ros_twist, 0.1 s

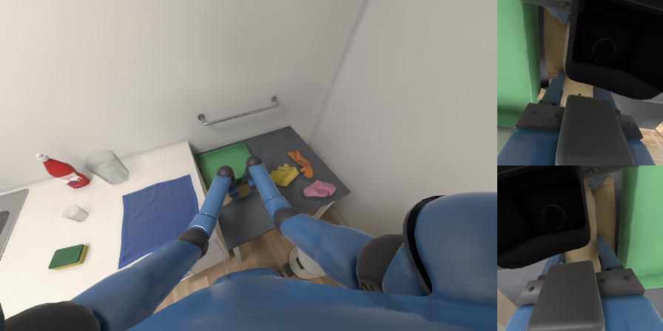R 585 -100 798, -1 10 -99, 97 25 2, 60. L 559 -6 798, 4 -10 -99, -97 -26 -1, 56. Base. Head -10 52. Camera 111 -11 1635, 60 -11 -79, -17 -98 0

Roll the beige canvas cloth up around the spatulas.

right_twist: {linear: {x: 0.000, y: 0.000, z: 0.000}, angular: {x: 0.00, y: 0.00, z: 0.00}}
right_gripper: {position: 0.058}
left_twist: {linear: {x: 0.000, y: 0.000, z: 0.000}, angular: {x: 0.00, y: 0.00, z: 0.00}}
left_gripper: {position: 0.053}
cmd_vel: {linear: {x: -0.005, y: -0.001}, angular: {z: 0.00}}
head: {pan: 0.00, tilt: 0.00}
